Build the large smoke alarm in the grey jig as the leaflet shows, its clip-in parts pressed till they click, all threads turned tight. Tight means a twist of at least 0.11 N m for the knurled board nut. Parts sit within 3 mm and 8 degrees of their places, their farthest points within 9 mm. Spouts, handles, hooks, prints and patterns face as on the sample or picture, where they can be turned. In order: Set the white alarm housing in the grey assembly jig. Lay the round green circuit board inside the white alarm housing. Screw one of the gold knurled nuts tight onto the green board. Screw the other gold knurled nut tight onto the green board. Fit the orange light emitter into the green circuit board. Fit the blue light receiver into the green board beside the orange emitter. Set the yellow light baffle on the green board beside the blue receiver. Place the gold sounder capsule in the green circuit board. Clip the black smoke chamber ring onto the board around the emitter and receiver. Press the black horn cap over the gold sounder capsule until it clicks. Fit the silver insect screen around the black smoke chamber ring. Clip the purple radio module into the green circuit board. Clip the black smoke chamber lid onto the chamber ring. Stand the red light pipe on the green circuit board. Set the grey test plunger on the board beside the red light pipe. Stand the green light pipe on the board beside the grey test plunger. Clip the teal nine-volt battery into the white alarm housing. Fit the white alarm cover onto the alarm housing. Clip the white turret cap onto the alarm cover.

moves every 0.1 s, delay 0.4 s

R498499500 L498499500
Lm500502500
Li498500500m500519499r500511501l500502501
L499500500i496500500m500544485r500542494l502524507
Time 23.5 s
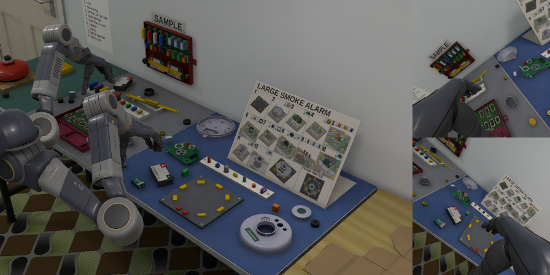C532 R450712566500600500566500575096t515488623i521606624m504606625r487607622l472604602e450700480 L407704657500600500434500425096t515512623i521394624m504394625r487393622l472396602e380703583

Li495500500m501556462r502564467l506554496
Lm502543456r503552448l507562468
Li498500500m502519468r502525453l504539454
Lr501504475l502513465
Lm501501494l501500485
Lm500500495r500500497l501500497
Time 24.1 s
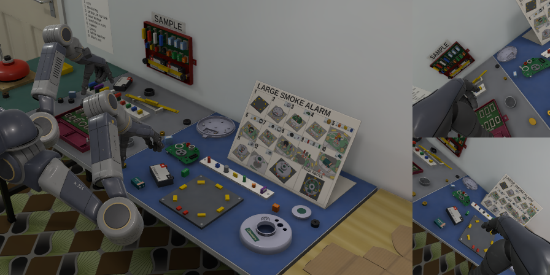C532 R450712566500600500566500575096t515488623i521606624m504606625r487607622l472604602e450700480 L407704657500600500434500425077t515512623i517395624m505447601r488448604l476435606e380703583

Rm500498500 Ll501500498
Ri498500500m500481499r500489501l500498501 Ll500500498
Ri496500500m500456485r500458494l502476507
Ri495500500m502444462r502436467l506446496 Ll500500498
Rm502457456r503448447l507438468
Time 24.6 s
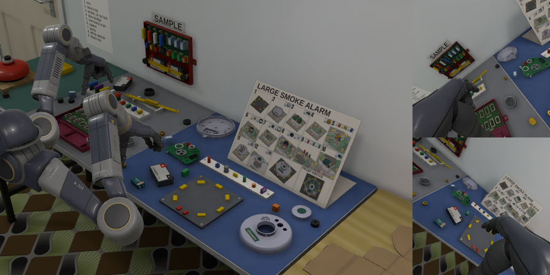C532 R450712566500600500566500575096t515488623i521606624m504606625r487607622l472604602e450700480 L407704657500600500434500425072t515512623i516395624m506457575r490460567l479462563e380703583

Ri498500500m502481468r502477454l504461454
Rr501496475l502488462
Rm500499494r500500493l500501483
Rm500500495r500500498
Rr500500498 B502501496
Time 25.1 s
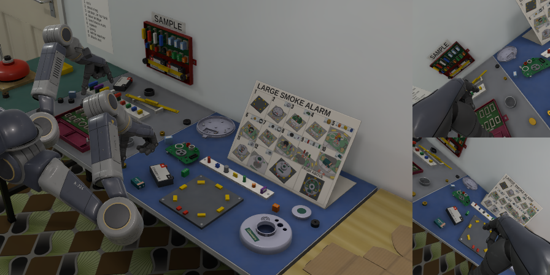C532 R450712566500600500566500575072t515488623i516604624m506545586r490540581l478542588e450700480 L407704657500600500434500425072t515512623i516395624m506456574r490460566l479461561e380703583

Rl501500499 B507503486
B514506473
B521509460
B528511448
R500500501 B533513439
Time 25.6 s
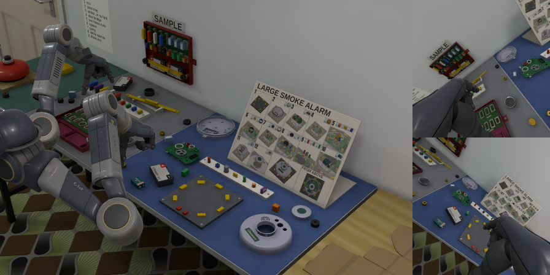C532 R450712565500600500566500575072t515488623i516605624m506544575r490540567l478539561e450700480 L408704657500600500433500425072t515512623i516395624m506456574r490460566l479461560e380703583

B536514433
B538514428
B539514426
B538514427
B536514431
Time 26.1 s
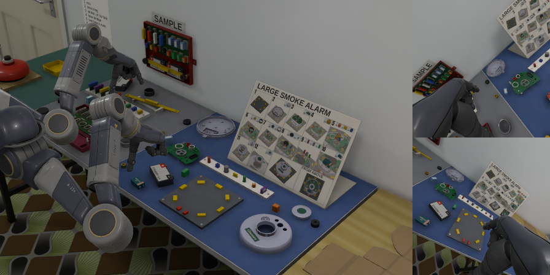C532 R460712558500600500579500561072t515488623i516605624m506544574r490540566l479539560e445700475 L435704656500600500421500439072t515512623i516395624m506456574r490460566l479461560e392703587

B533513437
B529511446
B523509457
B516507469
B509504482
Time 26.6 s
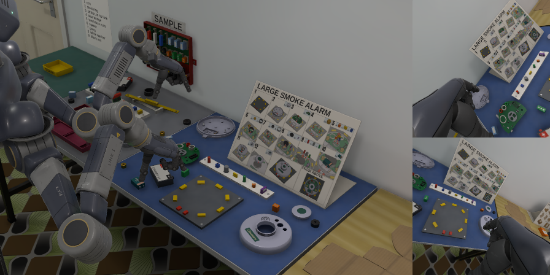C532 R470713543500600500593500538072t515488623i516605624m506544574r490540566l479539560e433700467 L473704644500600500407500463072t515512623i516395624m506456574r490460566l479461560e413703590

hold
hold
hold
hold
hold
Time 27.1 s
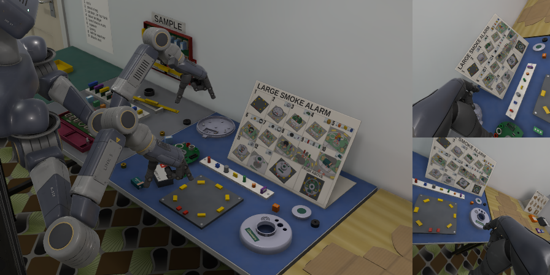C532 R474713536500600500597500526072t515488623i516605624m506544574r490540566l479539560e426700464 L489704635500600500403500475072t515512623i516395624m506456574r490460566l479461560e425703589

hold
L500498503500500499500
L502494506501500497500e504502507
L505491511502500496500e506505512
L509489517503500494500e509506518
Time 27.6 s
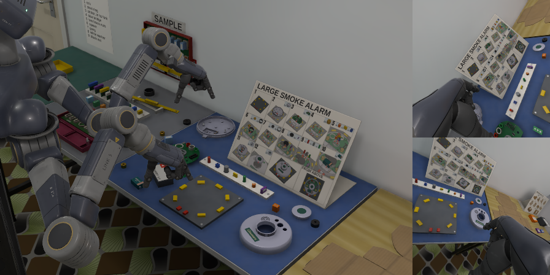C532 R474713536500600500597500526072t515488623i516605624m506544574r490540566l479539560e427700464 L489704635500600500403500474072t515512623i516395624m506456574r490460566l479461560e425703589

L511487522504500493500e510508523
L512485525505500492500e511510528
L513483527506501491500e511511533
L513484529507501491500e510512538
L512486531507502492500e508513543
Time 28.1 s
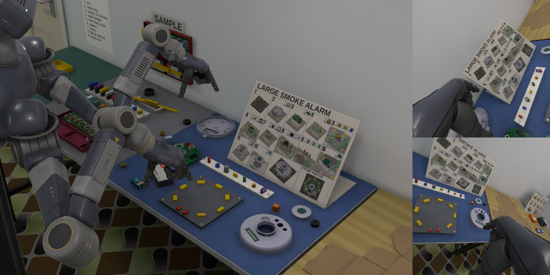C532 R474713536500600500597500526072t515488623i516605624m506544574r490540566l479539560e427700464 L493700641507600504404508474072t515512623i516395624m506456574r490460566l479461560e427704594

L511489532507503492500e505514547
L510493533507503494500e502513549
L508498532507504496500e497515551
L506505531506505497500e492515552
L503513531504505499500e487516552
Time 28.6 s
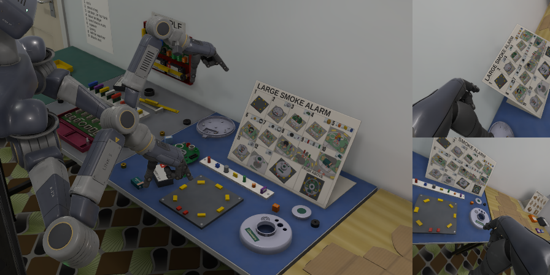C532 R474712536500600500597500526072t515488623i516605624m506544574r490540566l479539560e427700464 L501692657522596516405525479072t515512623i516395624m506456574r490460566l479461560e433710613

L500519530503505501500e483514550
L497525529501505503500e479514547
L493531528499505504500e475513544
L490535526497504505500e472513540
L487536523495504505500e471511535
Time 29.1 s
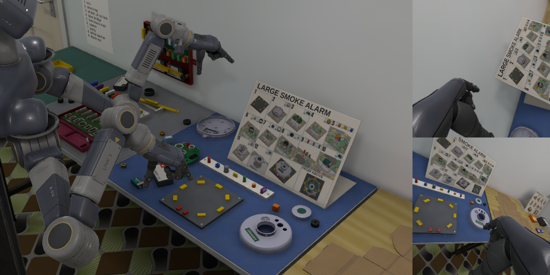C532 R474713536500600500597500526072t515488623i516605624m506544574r490540566l479539560e426700464 L505694674528593525405531490072t515512623i516395624m506456574r490460566l479461560e430718640

L485537521494503505500e471510530
L483537518493502506500e471509526
L482534515492502505500e473507521
L482531513492501504500e475507517
L483527510493500504500e478506513
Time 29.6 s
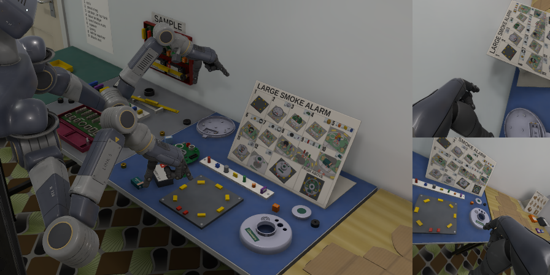C532 R474712536500600500597500526072t515488623i516605624m506544574r490540566l479539560e426700464 L501713688521596519402522497072t515512623i516395624m506456574r490460566l479461560e417725663

L485522508494500503500e483504510
L489516505495500502500e487502507
L492511503496500502500e491502504
L495505501e496500502
L497501501
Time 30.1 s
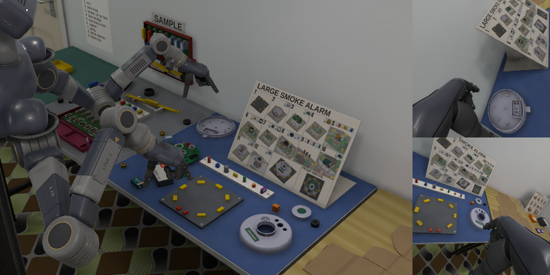C532 R474712536500600500597500526072t515488623i516605624m506544574r490540566l479539560e426700464 L492730695512599505401513496072t515512623i516395624m506456574r490460566l479461560e402729674

hold
hold
hold
hold
hold
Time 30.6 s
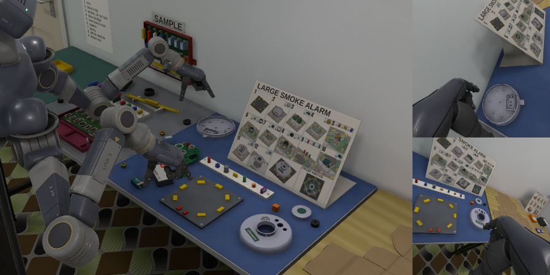C532 R474712536500600500597500526072t515488623i516605624m506544574r490540566l479539560e426700464 L489735696510599501401510496072t515512623i516395624m506456574r490460566l479461560e398730676

L498499499
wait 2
R499500499t500501500i500499500 L499500500t500499500i500501500
R501503494500499500500t500509501i499491501 L499506500t500491501i500509501
R504507488500497500500t500511501i499489501 L499515500t500489501i500511501
R509513479500494500500t500514500i500485497 L499529500t500486500i499515497
R513518471500491500500t500512494i500486490 L499539500t500488495i500514490
R515522465500489500500t500513487i501485483 L499541500t500487487i501515483
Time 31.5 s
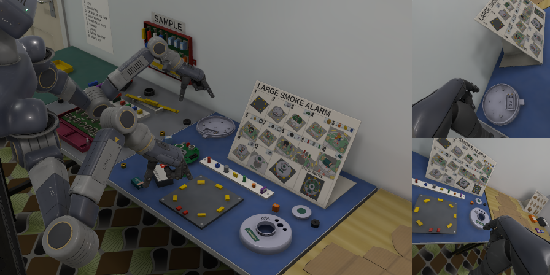C532 R474712536500600500597500526072t515488623i516605624m506544574r490540566l479539560e426700464 L489735696510599501401510495071t515512623i516395624m506456574r490460566l479461560e397730676

R516525462500489499500t501512484i501489486e469522501 L499538500t500488484i501511486
R517526461500489499500t501511487i502490492e474517502 L499529500t501490487i501510492
R517526462500489500500t501513493i501490498e482513503 L499519500499500499500t501487493i501510498
R515526466500490500500 L499508500i501512500
R512526472499491499500t501510499 L498502500500500500500t501488499i500505500
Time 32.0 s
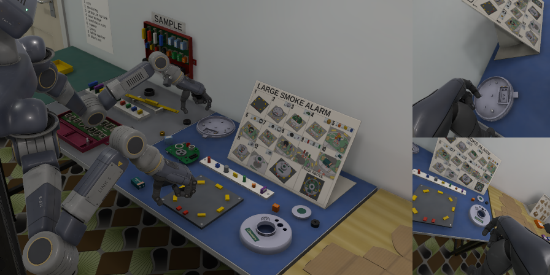C532 R480721523499600500592501538040t515508619i515582615m506544574r490540566l479539560e413711463 L489751696510599501401510495040t515492620i516418615m506456574r490460566l479461560e393737671

R507521482499494499500t500502500i500499500 L499499500i501505500
R503515492t500501499i501494498m500500499r500500499l500500498
R500507497t500497500i500497500m501500500r500501500l500500499 Lt500501500i500501500l500499499
R499502500t500502500 Lt500500498i501507497m500500499r500499499l500499498
Rt501505499i501495499m500500499r500500499 Lt500501500i500501500m500500501r500499500l500500499
